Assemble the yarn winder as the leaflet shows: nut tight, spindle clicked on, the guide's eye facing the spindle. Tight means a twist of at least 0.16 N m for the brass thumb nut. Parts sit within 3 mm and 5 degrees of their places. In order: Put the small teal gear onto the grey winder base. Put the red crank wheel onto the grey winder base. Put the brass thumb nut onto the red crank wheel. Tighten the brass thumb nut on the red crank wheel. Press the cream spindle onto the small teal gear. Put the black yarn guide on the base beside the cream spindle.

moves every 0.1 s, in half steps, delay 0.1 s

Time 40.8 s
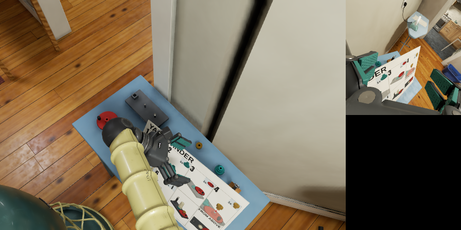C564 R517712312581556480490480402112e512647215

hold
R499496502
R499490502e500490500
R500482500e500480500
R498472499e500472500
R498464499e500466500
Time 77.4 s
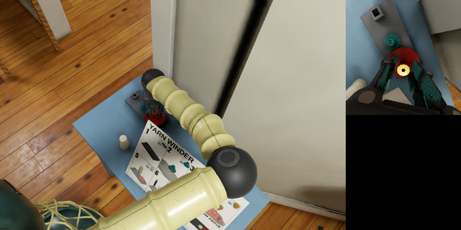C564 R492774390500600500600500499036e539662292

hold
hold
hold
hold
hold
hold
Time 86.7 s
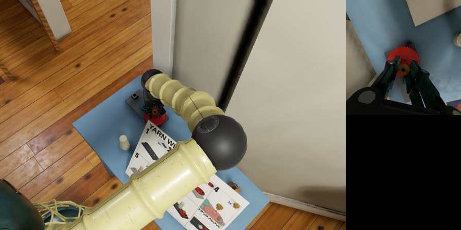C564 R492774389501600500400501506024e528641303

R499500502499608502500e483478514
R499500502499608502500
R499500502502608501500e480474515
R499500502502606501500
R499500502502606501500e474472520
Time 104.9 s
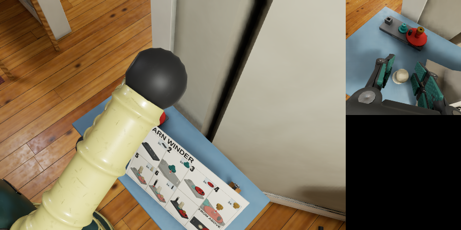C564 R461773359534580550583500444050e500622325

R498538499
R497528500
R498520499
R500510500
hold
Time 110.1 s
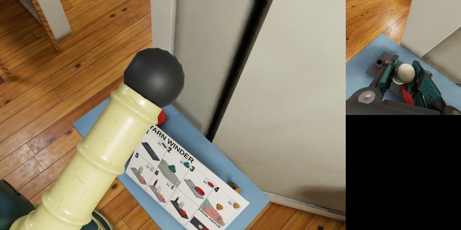C564 R481771403528580554589500454033e496619327

Re501518508
R500516500
R500508500
R500500500
R500494500
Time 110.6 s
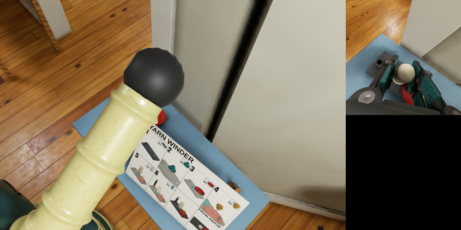C564 R481771403528580553589500454033e496618326

R500492500500500500500
hold
R500496500
hold
hold
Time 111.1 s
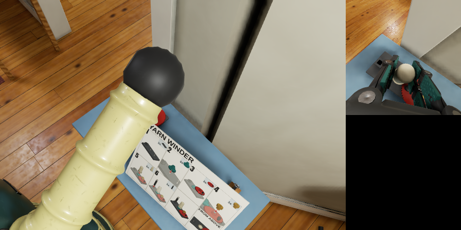C564 R481770403528580553589500454033e496617326

hold
R498506499
R500510500500500500519
R500508500
hold
hold
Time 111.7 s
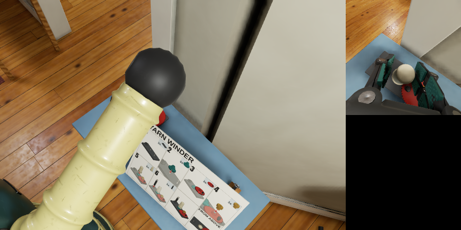C564 R481771403528580553589500454052e496619326

R498496499
R500472500e484470494
R500444500e473444486
R497430500500502500500
R501430498500506500500
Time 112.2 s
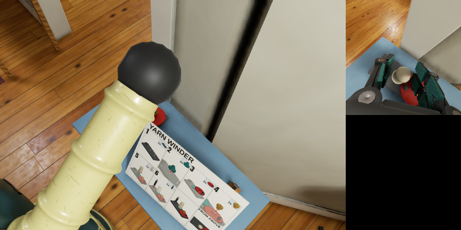C564 R481761403528580553588500453052e492609323

R518430491499518502500
R535430479497530500493e442426479
R548434467497536500500e441430477
R558444457497538500500e453440475
R569452451497538500500e466448472
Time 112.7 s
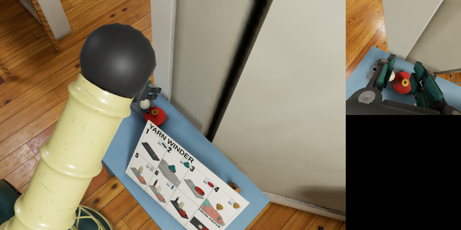C564 R491744396540581543573500432045e481591316

R576458446499538502500e472454472
R574460442499540502500e478460469
R572462437497540500500
R574466434496540502500
R577468431497540503500
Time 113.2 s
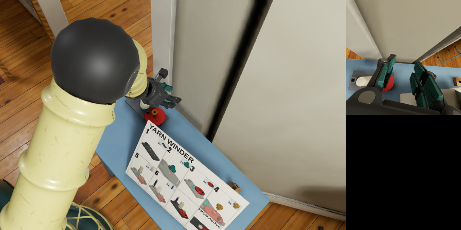C564 R511733381551582526545500411045e478581307

R577470428499540502500e510478462
R576474426497540500500e514482465
R574476426497538500500e522486461
R572478425499538502500e528490456
R572482422499540502500
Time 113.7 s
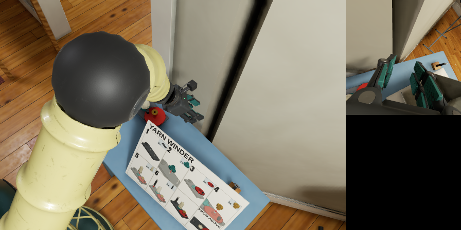C564 R531726361555583507511501401045e483576295

R570484421499540502500
R566488420499540502500
R564492418499540502500
R563498417499538502500
R562504419499538502500
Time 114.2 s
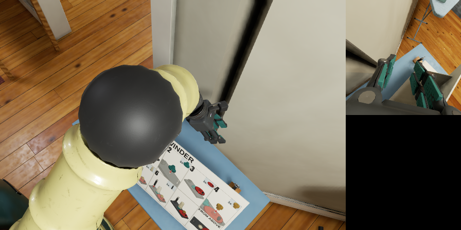C564 R549723339552585487475501403045e493576283

R560512417499540502500
R555520421499538502500
R551534423502538501500
R547548424502538501500
R540566432500536500500
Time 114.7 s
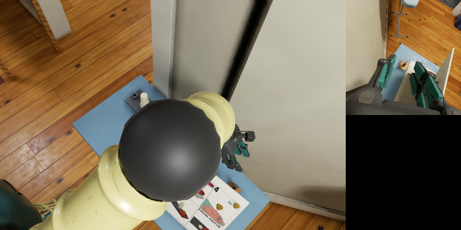C564 R564731318542586471442500419045e504582276

R533580444500534500500e542554527
R520590460500528500500
R512590473500522500500
R503574487500514500500
R501552496500508500500
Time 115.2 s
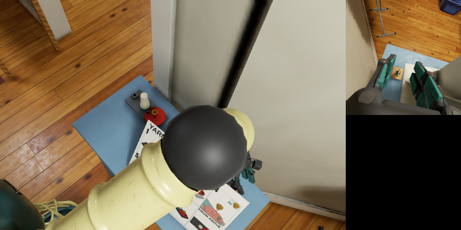C564 R569753308533586462424500435045e515598284

R497526500
hold
hold
R500498500
hold
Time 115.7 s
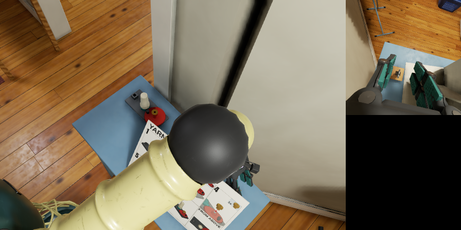C564 R569757308532586461423500436045e516601286

hold
R500518500
R500538503500500500485
R502554504
R503562503
